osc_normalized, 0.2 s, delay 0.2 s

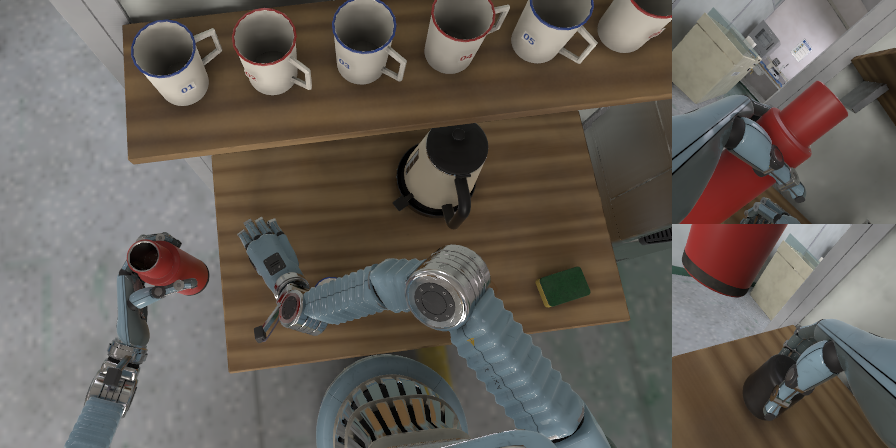R 494 262 55, 0 0 -100, 91 42 0, 70, tips 16 48 129, 25 133 128, 7 135 127, -11 129 123, -27 131 107. L 473 390 254, 31 -95 -2, -95 -31 0, 60, tips 16 -42 130, 25 -118 128, 6 -119 128, -11 -124 123, -27 -150 108. Camera 302 127 1153, 22 -2 -98, -13 -99 0

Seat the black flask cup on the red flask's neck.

[0.004, -0.001, 0.056, 0.000, 0.000, 0.000, -0.02, 0.000, 0.000, 0.000, 0.000, 0.000, 0.000, 0.000, 0.000, 0.000, 0.000, 0.000, 0.000, 0.000, 0.000, 0.000, 0.000, 0.000, 0.000, 0.000, 0.000, 0.000, 0.16, 0.000, 0.000, 0.000, 0.000, 0.000, 0.000, 0.000, 0.000, 0.000, 0.000, 0.000, 0.000, 0.000, 0.000, 0.000]
